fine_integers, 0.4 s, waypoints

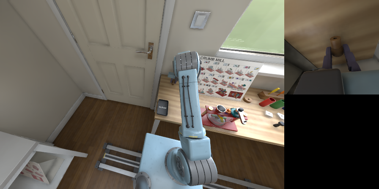R 668 49 37, 2 0 -100, 11 99 1, 27. Base. Camera 12 202 661, 58 14 -80, 23 -97 0
66818,4945,3659,1786,31190,76,2699,0,0,0

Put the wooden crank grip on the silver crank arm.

60016,-2961,13231,-2086,27962,524,15,4,-3,0
